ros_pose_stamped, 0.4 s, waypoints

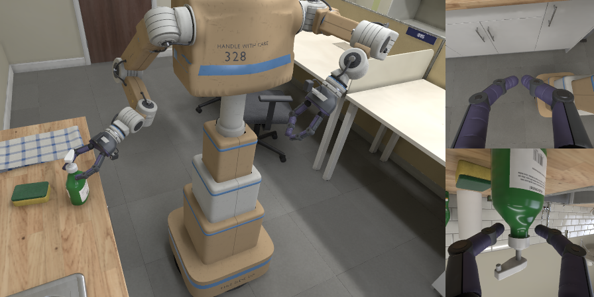R 171 -615 112, 44 -85 -31, 89 46 0, 44, tips 0 -31 146, 0 30 147. L 422 -46 281, -2 -60 -80, -100 4 0, 3, tips 0 10 146, 0 -9 146. Camera 960 -550 776, -69 37 -62, 43 90 7
right_pose: {position: {x: 0.1708, y: -0.6147, z: 0.1118}, orientation: {x: 0.422, y: 0.690, z: -0.306, w: 0.503}}
right_gripper: {position: 0.0437}
right_thumb: {thumb_x: 0.0000, thumb_y: -0.0305, thumb_z: 0.1461}
right_index: {index_x: 0.0000, index_y: 0.0298, index_z: 0.1467}
left_pose: {position: {x: 0.4225, y: -0.0456, z: 0.2805}, orientation: {x: 0.657, y: -0.683, z: 0.222, w: 0.228}}
left_gripper: {position: 0.0031}
left_thumb: {thumb_x: 0.0000, thumb_y: 0.0102, thumb_z: 0.1463}
left_index: {index_x: 0.0000, index_y: -0.0095, index_z: 0.1465}

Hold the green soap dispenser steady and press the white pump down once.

right_gripper: {position: 0.0327}
right_thumb: {thumb_x: 0.0000, thumb_y: -0.0246, thumb_z: 0.1461}
right_index: {index_x: 0.0000, index_y: 0.0248, index_z: 0.1467}
left_pose: {position: {x: 0.4224, y: -0.0455, z: 0.2805}, orientation: {x: 0.657, y: -0.683, z: 0.222, w: 0.229}}
left_gripper: {position: 0.0035}
left_thumb: {thumb_x: 0.0000, thumb_y: 0.0097, thumb_z: 0.1464}
left_index: {index_x: 0.0000, index_y: -0.0098, index_z: 0.1466}
